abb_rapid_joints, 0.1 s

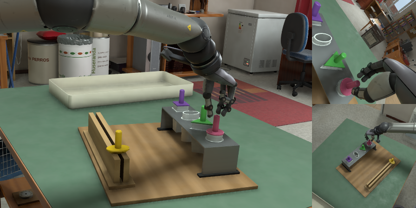R joints 106 40 61 75 -87 -41 20, 650 -168 149, 1 -2 -100, 96 28 0, 21, tips 12 23 105, 20 55 105, 5 57 106, -8 34 51. Torso joints 784. Base. Camera 223 -959 432, 32 90 -30, 95 -32 6
MoveAbsJ [106.4,39.9,61.0,74.7,-86.7,-40.7,20.4], vmax, fine, tool0;
g_MoveTo 20.5;
Set_thumb [12.2,22.6,105.0];
Set_index [20.3,54.6,105.4];
Set_middle [5.2,56.8,105.6];
Set_ring [-8.3,34.2,51.0];
Set_torso [783.7];
Set_base [0.0,0.0,0.0];

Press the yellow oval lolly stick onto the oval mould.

MoveAbsJ [113.2,48.7,59.9,90.7,-93.6,-44.4,29.0], vmax, fine, tool0;
g_MoveTo 24.5;
Set_thumb [12.2,20.1,104.4];
Set_index [20.3,57.8,105.5];
Set_middle [5.2,58.4,105.3];
Set_ring [-8.3,33.7,54.5];
Set_base [0.1,0.1,0.0];
